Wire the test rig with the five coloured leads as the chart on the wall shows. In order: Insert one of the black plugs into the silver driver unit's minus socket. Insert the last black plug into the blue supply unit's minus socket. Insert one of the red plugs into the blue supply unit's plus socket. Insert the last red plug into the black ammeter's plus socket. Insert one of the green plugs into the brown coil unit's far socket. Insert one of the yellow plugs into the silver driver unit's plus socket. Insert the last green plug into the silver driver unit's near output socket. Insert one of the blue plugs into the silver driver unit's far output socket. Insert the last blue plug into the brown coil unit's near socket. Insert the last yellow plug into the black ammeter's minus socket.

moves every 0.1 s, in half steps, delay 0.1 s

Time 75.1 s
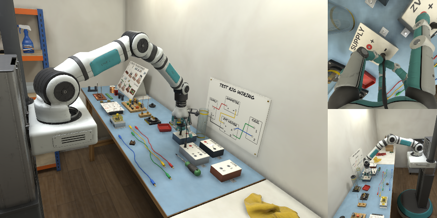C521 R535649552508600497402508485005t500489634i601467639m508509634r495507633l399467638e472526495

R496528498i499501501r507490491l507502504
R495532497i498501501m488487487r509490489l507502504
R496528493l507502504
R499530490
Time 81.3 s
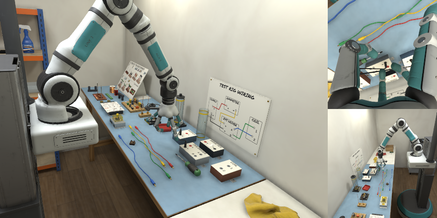C521 R513629509502600509581493558044t500470633i611464631m518524633r483524633l417494649e456487466

R491520445493580511500l456456464
R487526443492582512500l448455459
R488530448490582513500l454464459
R507534474493576511500l494500494
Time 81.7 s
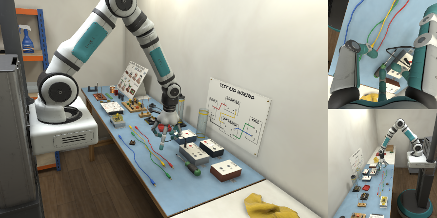C521 R512634499499600508600501507044t500470633i611464631m518524633r483524633l382456622e461489464

R512546483495572509500l505507508
R509552482495570509500l506508509
R506556482495570509500
R506556482498554507500l503503503
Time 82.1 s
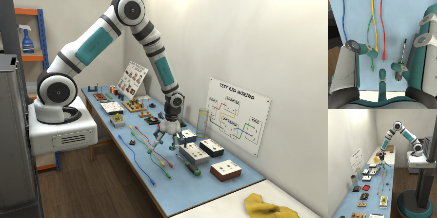C521 R514645495494600506588508454044t500470633i611464630m518524633r483524633l385461627e468495465

R504550486500526503500
R502534490500508500500
R501514494
hold
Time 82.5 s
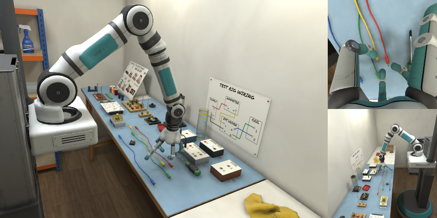C521 R515655493493600506578510438044t500470633i611464630m518524633r483524633l388464629e475503467

hold
R499512496
R498528494
R498538494497502500500
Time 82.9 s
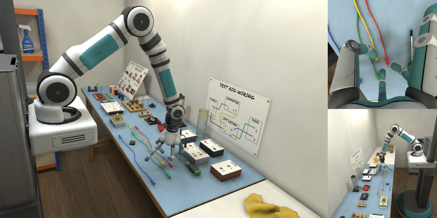C521 R515657492493600506578509438044t500470633i611464630m518524633r483524633l387464629e476504467

R501538494
R499534496
R497528497
R499520498
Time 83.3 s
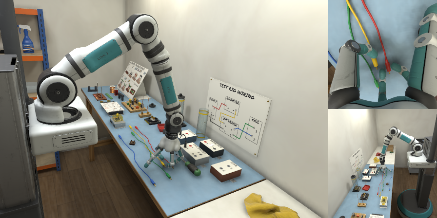C521 R515665492493600505577509437044t500470633i611464630m518524633r483524633l387464629e480510469

R499514498
R499508498
hold
Rt500505500i501500499m499498501r502499501
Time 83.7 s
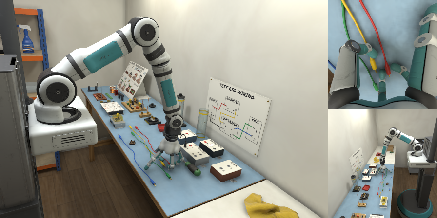C521 R515667492494600505577508437042t500470633i611464630m517523631r482523631l387464629e481512470

Rt500506500m498497501r502498501
Rt500506500
Rt500505500m498497502r502498502
Rt500504500m498497502r502498502
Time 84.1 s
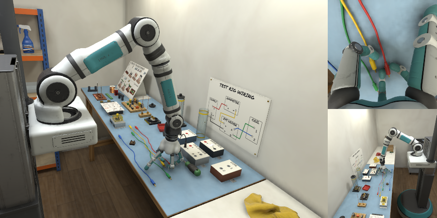C521 R515667492494600505577508437035t500476633i610464632m515521631r484521631l387464629e481512470

Rt500504500r502498502
Rt500504500m498497501r503497501
Rt500504500m497497501r503497501
Rt500504500m497497501r503497501
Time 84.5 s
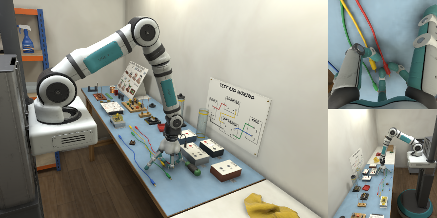C521 R515667492494600505577508437026t500481633i610464632m513517632r486518632l387464629e481512470

Rt500505500m501501501r503497501
Rt500505500m501502501r503497501
Rt500505500r503497501
Rt500505500r503497501
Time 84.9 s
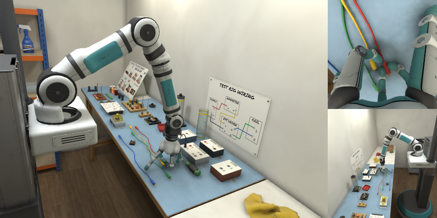C521 R515667492494600505577508437019t500486633i610464632m513516632r488515632l387464629e481512470

Rt500505500r503497501
Rt500506500r503497501
Rt500506500r503497501
Rt500506500r504497501
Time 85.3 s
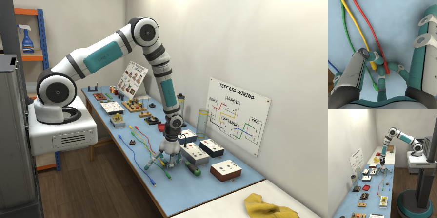C521 R515667492494600505577508437013t500493633i610464632m513516632r490512632l387464629e481512470

Rt500505500
Rt500499500r504497501
Rt500498500r504497500
Rr504497500
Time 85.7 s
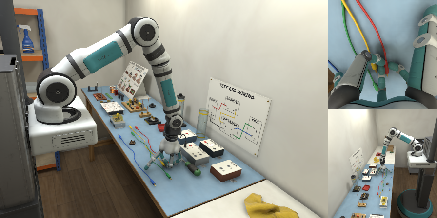C521 R515667492494600505577508437009t500496633i610464632m514517632r491509633l387464629e481512470

Rr505497500
Rr505497501
Rr505497502
Rt500502498m499500500r503501499
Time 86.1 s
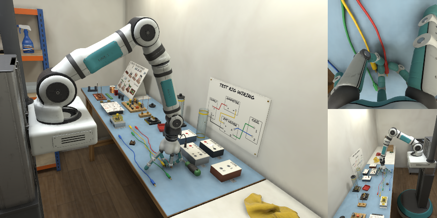C521 R515667492494600505577508437007t500495633i610464632m514517632r493505633l387464629e481512470

Rt500506495i500500499m497497498r504499496l501500502
Rt500509492i497501503m494495496r506496493l504501504
Rt500509492i494502505m494494496l506502505
R497500497i494502505l506502505
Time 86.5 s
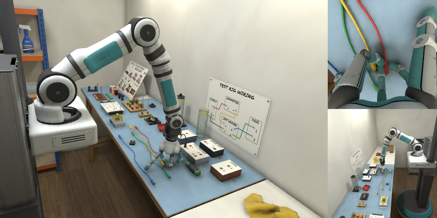C521 R515668492494600505578508437006t500496632i608465634m513516631r493505631l389464631e481512470

R496494498i494502504m495495497l506502505
R496486498i495502504l506502505
R497480497i496501503l506502504
R499474496i495502503l506502504
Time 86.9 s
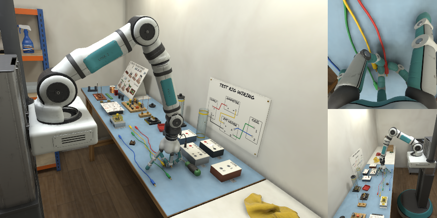C521 R515666492493600505578508437005t500496631i602467639m513516631r493505631l396466637e481511470

R500470497i498501501l506502504
R500474500l507502504
Ri497501502l507502504
R499496498i495501503l507502504
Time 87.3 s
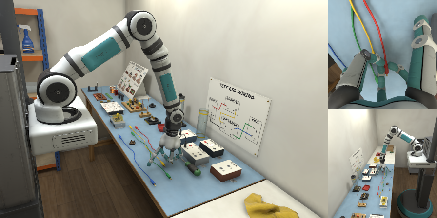C521 R515661492494600505578508437005t500496631i599468640m513516631r493505631l404469641e478507468

Rl506502503
hold
R498488501t500511490m493492494r509492492l502501501
R498466507t500512489m492492493r510492491
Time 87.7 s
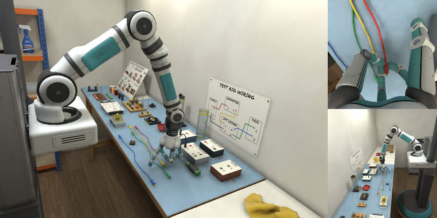C521 R515660492493600505577508437005t500496631i594469643m513516631r493505631l410471645e478507468

R497440513504502502500m492492493
R498416520508502504500t500512489i499501500
R501402523513502503500m492492493
R501398523514502504500i499501501r510491490
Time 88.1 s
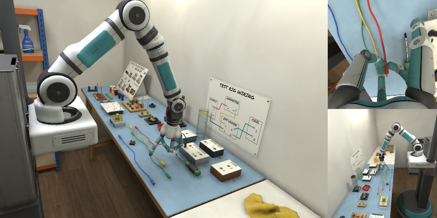C521 R515645496492599509577512437004t500497631i593470644m513515631r493505631l410471645e472499466

R502398522515502506500i497501501l501500500
R505398519518502506500
R508398516518502506500i499500500
R510400518519502507500i499500500
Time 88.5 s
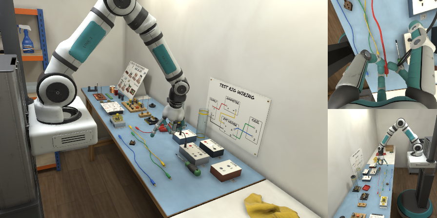C521 R516623501489597522575522438004t500497631i590471645m513515631r493505631l411471645e461488459

R519404526521502506500
R531414537521502506500
R544428549522502508500
R556448560522504508500
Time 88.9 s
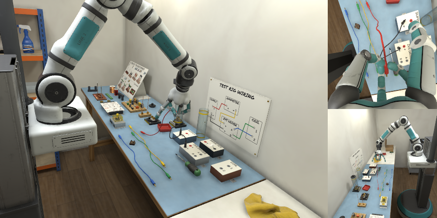C521 R521602509485592536573535441004t500497631i589471645m512515631r493505631l411471645e455483454

R561468569522504508500
R561486577522502508500
R554502580524502506500
R542518585524504506500
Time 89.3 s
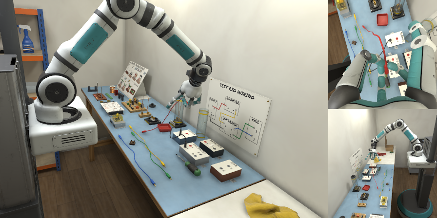C521 R534597526481584551569548446004t500497631i589471645m512515631r493505631l411471645e465490458

R528536586524504506500
R515550584521502506500
R507558580521504506500
R501562580521504506500
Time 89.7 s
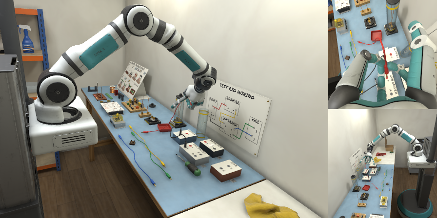C521 R540605546477574564565560454004t500497631i589471645m512515631r493505631l411471645e476503466

R500568575519502505500
R498576569517502504500
R498584557515504506500
R499592543514504504500
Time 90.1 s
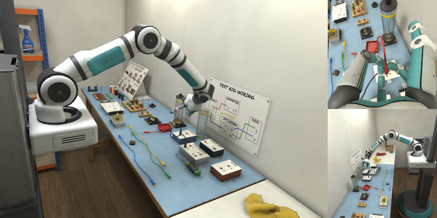C521 R541621563475563573561569461004t500497631i589471645m512515631r493505631l411471645e483519475

R499594527511502501500
R497590513508502501500
R497572503
R497548497
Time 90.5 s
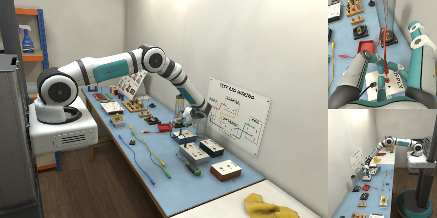C521 R540640569474557578559573466004t500497631i589471645m512515631r493505631l411471645e488537480

R499524496
R500508497
hold
R497498497
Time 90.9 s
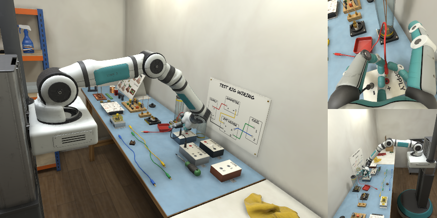C521 R541645569475557578559573466004t500497631i589471645m512515631r493505631l411471645e489542481

hold
hold
hold
R503504485500500503500
